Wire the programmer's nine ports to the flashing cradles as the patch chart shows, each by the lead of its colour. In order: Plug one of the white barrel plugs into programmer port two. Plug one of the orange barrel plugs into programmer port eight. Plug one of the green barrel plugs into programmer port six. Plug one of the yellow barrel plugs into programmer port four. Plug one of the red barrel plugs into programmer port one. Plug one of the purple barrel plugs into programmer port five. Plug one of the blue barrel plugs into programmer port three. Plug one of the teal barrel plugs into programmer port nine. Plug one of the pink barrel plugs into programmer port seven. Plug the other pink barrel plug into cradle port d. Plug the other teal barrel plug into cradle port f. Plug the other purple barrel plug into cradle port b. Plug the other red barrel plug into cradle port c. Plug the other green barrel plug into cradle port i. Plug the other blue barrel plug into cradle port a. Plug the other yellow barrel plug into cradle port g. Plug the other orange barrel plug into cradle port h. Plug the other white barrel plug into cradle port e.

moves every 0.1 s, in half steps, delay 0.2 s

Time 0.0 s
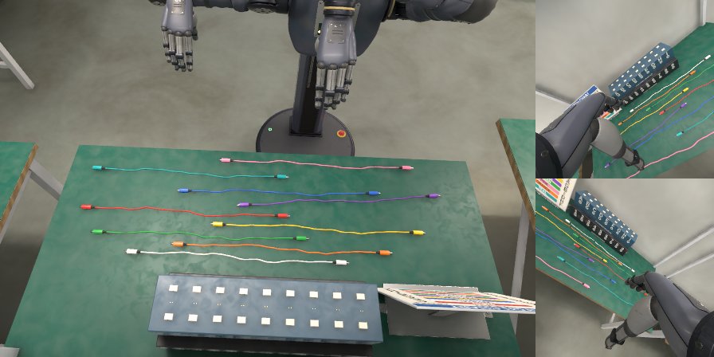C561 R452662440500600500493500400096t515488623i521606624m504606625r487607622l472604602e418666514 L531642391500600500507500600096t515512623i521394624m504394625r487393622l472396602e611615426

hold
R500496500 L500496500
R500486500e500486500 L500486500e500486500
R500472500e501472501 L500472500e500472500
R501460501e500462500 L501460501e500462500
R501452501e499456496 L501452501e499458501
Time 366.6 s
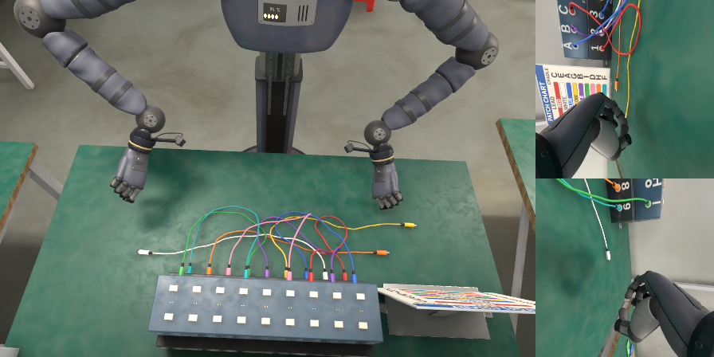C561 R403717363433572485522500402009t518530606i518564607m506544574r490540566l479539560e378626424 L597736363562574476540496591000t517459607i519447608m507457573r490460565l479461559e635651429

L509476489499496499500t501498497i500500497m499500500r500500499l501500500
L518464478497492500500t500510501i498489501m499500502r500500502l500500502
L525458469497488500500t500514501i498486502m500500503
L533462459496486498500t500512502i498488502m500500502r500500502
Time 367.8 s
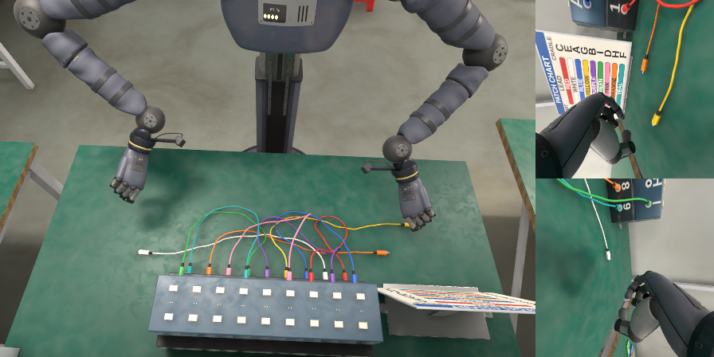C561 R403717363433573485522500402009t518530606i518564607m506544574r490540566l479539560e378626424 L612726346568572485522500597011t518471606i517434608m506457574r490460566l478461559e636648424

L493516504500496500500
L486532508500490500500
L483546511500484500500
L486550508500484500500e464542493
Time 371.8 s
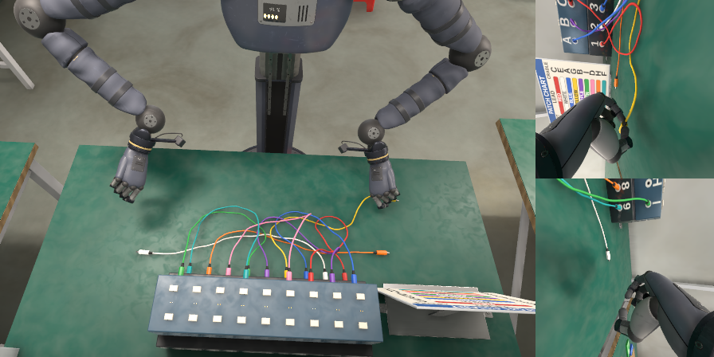C561 R403717363433572485522500402009t518530606i518564607m506544574r490540566l479539560e378626424 L594736367563575479536496593001t517464606i519440608m506455562r490457555l478458550e632654431

L457494548507536505500
L456496546507538505500t502485491i503515491l501499500
L456498543507538505500t501489494i502511493m500500499r500499499l501499499
L456498541507536505500t501491495i502509494r500499500
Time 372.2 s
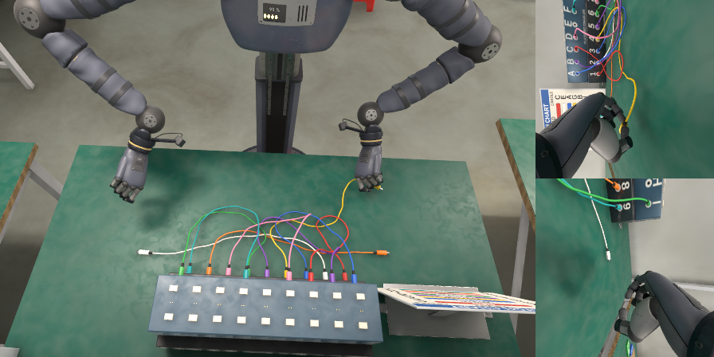C561 R403717363433572485522500402009t518530606i518564607m506544574r490540566l479539560e378626424 L584734378553578467560493580002t517464606i518440608m506454562r490457555l478458551e636649433

L454498539507536505500
L452498536507538505500m500500501l500500501
L449498533507538505500
L448496532507536505500
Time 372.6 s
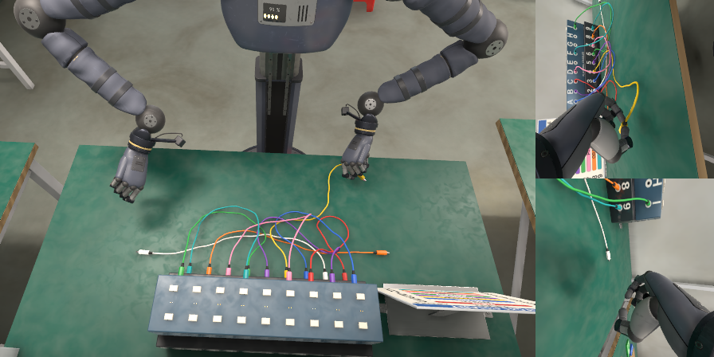C561 R403717363433572485522500402009t518530606i518564607m506544574r490540566l479539560e378626424 L574734386540581457580492560002t517464606i518440607m506455562r490456555l478457550e638646434

L446496527507536505500t501490495i502511494
L447496525507538505500t501491495i502510494
L442496523508538506500t501490495i502511494
L441496519508536506500
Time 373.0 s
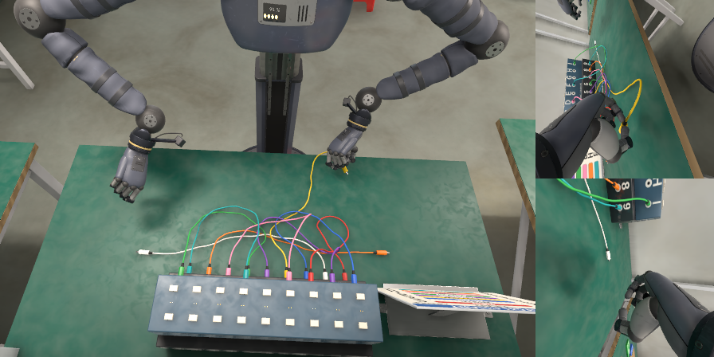C561 R403717363433572485522500402009t518530606i518564607m506544574r490540566l479539560e378626424 L562733392525584452593492535002t517464606i518440607m506454563r490456555l478457551e639646433

L440496517507536505500i502510494e489512461
L437494517507538505500t501489494i502512493
L434492514507538505500t501486493i503514492r500501500l501501500
L433492510507536505500t502484491i504516490
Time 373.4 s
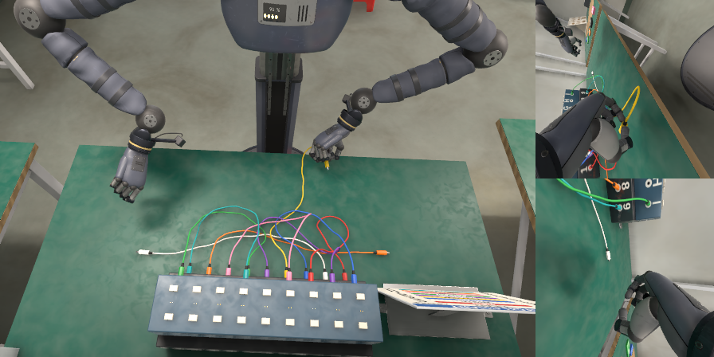C561 R403717363433572485522500402009t518530606i518564607m506544574r490540566l479539560e378626424 L548733396509587452600494508002t517464606i518440607m506454563r490456555l478457551e637648427

L426490505508536506500t502482489i504517488
L422486504507536505500t503480487i505519486
L416480501506532503500i505520486
L410474496504526502500t503478486e435520408
